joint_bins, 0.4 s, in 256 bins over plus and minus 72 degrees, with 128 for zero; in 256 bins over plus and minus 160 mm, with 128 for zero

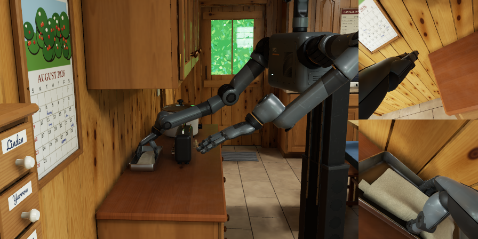R joints 33 15 5 38 4 -41 16, 660 -394 929, -8 3 -100, 95 -31 -9, 65, tips 17 7 124, 28 90 125, 6 88 125, -16 90 121. L joints 38 98 -82 119 -7 -14 107, 505 308 1132, 12 -16 -98, -98 13 -14, 28, tips 58 -103 74, 33 -143 96, 6 -153 101, -22 -144 97. Torso joints 926. Base. Camera 986 1478 1519, -25 -95 -20, -97 26 -2

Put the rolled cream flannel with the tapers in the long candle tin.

123 128 130 143 127 118 127 208 128 125 128 128 128 128 128 129 128 128 128 128 127 128 129 128 127 128 129 76 128 128 128 128 128 128 128 128 128 128 128 128 128 128 128 128
